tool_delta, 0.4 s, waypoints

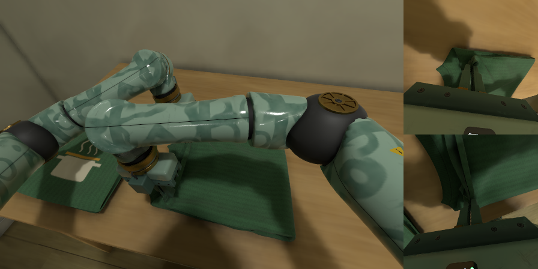R -80 394 177, 24 97 -6, 95 -25 -22, 4. L -39 393 363, 35 94 -7, 91 -35 -20, 5. Base. Head 12 48. Camera 1246, 0 74 67, 100 0 0

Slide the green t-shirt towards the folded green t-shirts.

R501485512497501500499 L499483509492500500495 B500501500 E501500
